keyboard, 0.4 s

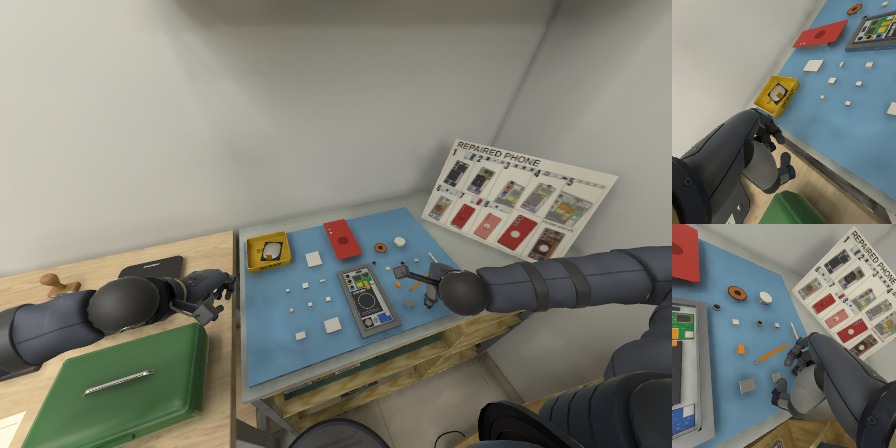R 239 525 307, 1 100 4, 38 -5 92, 10, tips 17 29 107, 18 65 107, 6 43 74, -10 40 66, -22 39 60. L -258 489 254, 0 100 0, -20 0 -98, 6, tips 18 -32 106, 18 -61 108, 7 -43 74, -10 -40 66, -21 -39 59. Base. Camera 1458, 0 68 73, 100 0 0

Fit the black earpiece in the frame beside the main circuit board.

R> d3 f3 s4 e6
